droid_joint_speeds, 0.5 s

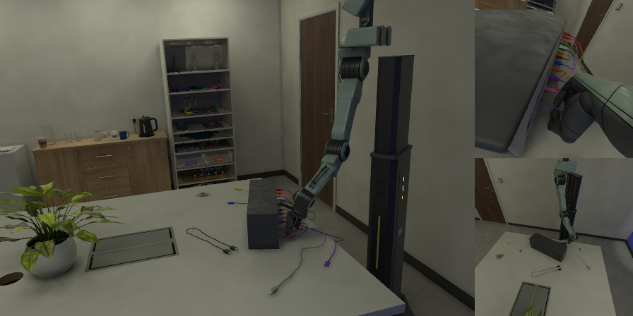R joints -91 20 52 -28 -97 161, 204 429 784, 24 19 -95, 47 -88 -6, 0, tips 20 46 129, 24 68 130, 8 54 76, -14 51 67. Torso joints 797. Base. Camera -639 1734 1574, 63 -73 -26, -77 -64 -5

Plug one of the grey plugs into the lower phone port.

[0.00, 0.00, -0.01, 0.00, 0.01, 0.00, 1.00, 0.000, 0.000, 0.000, 0.000, 0.000, 0.000, 0.000, 0.000, 0.000, 0.000, 0.000, 0.000, 0.000, 0.000, 0.000, 0.000]
